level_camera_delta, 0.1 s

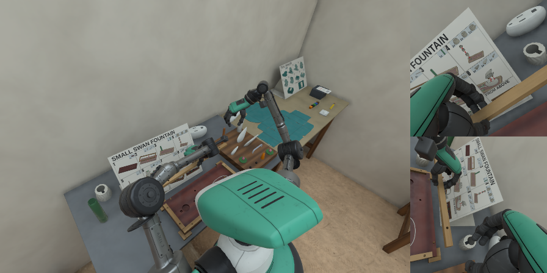R 173 615 780, 1 100 0, -100 1 -4, 31, tips 15 23 125, 23 69 125, 6 70 125, -10 40 66, -22 39 60. L -13 740 626, 0 100 0, 66 0 -75, 14, tips 15 -30 124, 24 -59 125, 6 -59 125, -10 -43 56, -22 -42 51. Base. Camera 889, 3 67 74, 100 -4 0

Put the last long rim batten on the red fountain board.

R499500501500500500499t500500500i500500500m500500500r500500500l500500500 L498546502500499500487t501488497i499505499m500506498r500500500l501500501 B500500500
